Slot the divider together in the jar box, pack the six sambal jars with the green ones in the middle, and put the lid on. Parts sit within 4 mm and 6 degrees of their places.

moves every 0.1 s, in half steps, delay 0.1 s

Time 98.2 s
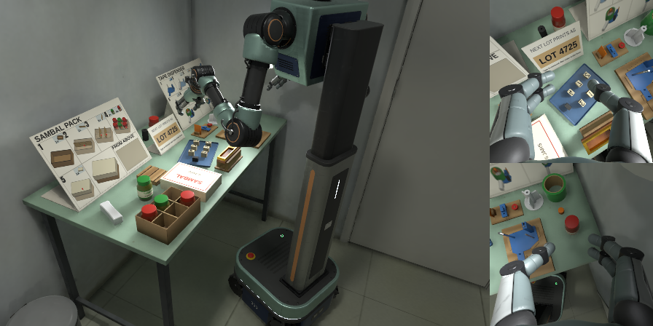C532 R547654685456582537565500576050t500466645i512533647m488533646e631631617 L448654599468582547583500555050t500534645i512467647m488467647e507631507

hold
hold
hold
hold
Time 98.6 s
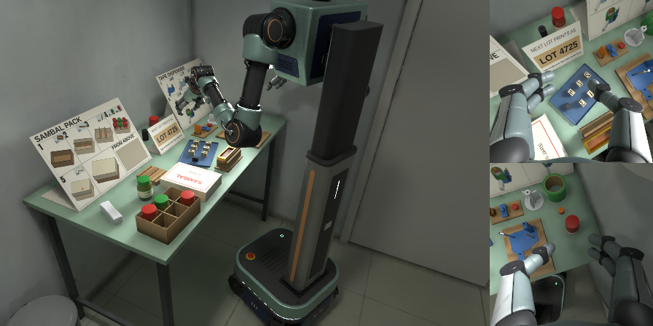C532 R547654686456582537565500576050t500466645i512533647m488533646e631631617 L449654599468582547583500555050t500534645i512467647m488467647e507631507

hold
hold
R502508498e500510500 L502508498e500510500
R502524498e500524500 L502522498e500524500
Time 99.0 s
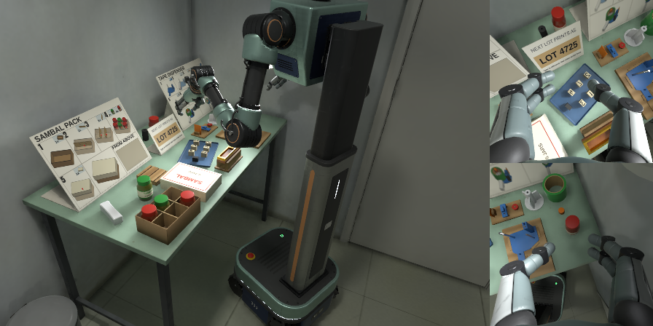C532 R547654685456582537565500576050t500466645i512533647m488533646e631632617 L449654599468582548583500555050t500534645i512467647m488467647e507632507

R502538498e500538498 L502538498e502538500
R500548498e500542496 L500548500e504542500
R500550498e498542496 L500550498e504542500
R502544498e500542498 L502544498e502542500
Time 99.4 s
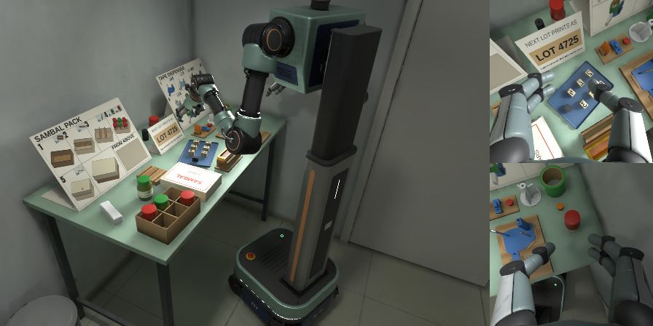C532 R547665685457582537565500576050t500466645i512533647m488533646e631641616 L448665599468582547583500555050t500534645i512467647m488467647e508641507

R502536498e500540502 L502536498e500540500
R502538498e500542500 L502538498e500542500
R502532500e500542504 L502534498e496542500
R500516500e499532508 L500518498e492532501
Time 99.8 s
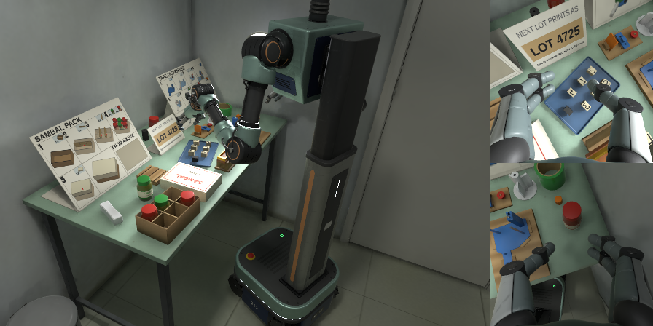C532 R547672685457582537565500576050t500466645i512533647m488533646e631647616 L449672599468582547583500555050t500534645i512467647m488467647e508647507

R500504498
hold
L502498498
hold
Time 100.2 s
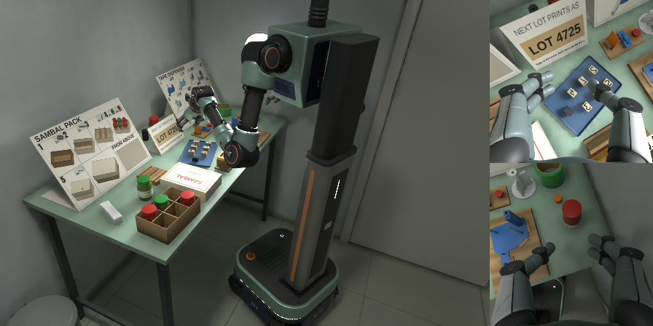C532 R547674685456582537565500576050t500466645i512533647m488533646e631651617 L449674599468582548583500555050t500534645i512467647m488467647e507651507

Lt500501500i500499500
L502484500t500504500i500496500m500496500
L500462500
L487454515500498500500
